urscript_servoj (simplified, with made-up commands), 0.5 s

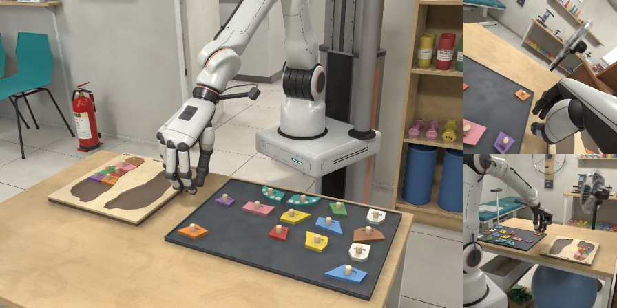R joints -21 11 110 -17 25 7, 635 224 80, 1 -1 -100, 97 26 1, 16, tips 21 48 177, 34 85 178, 9 86 178, -14 57 94, -30 55 84. Torso joints 348. Camera 1140 1083 588, -53 -74 -40, -80 60 -4
servoj([-0.3612, 0.1947, 1.9167, -0.2912, 0.4425, 0.1295])
rq_move(225)
set_thumb([0.021, 0.048, 0.177])
set_index([0.034, 0.085, 0.178])
set_middle([0.009, 0.086, 0.178])
set_ring([-0.014, 0.057, 0.094])
set_little([-0.030, 0.055, 0.084])
set_torso([0.348])

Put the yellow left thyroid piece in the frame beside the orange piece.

servoj([-0.6073, 0.2281, 1.8740, -0.5844, 0.5232, 0.5398])
set_thumb([0.021, 0.047, 0.177])
set_index([0.034, 0.084, 0.179])
set_middle([0.009, 0.085, 0.178])
set_ring([-0.014, 0.057, 0.093])
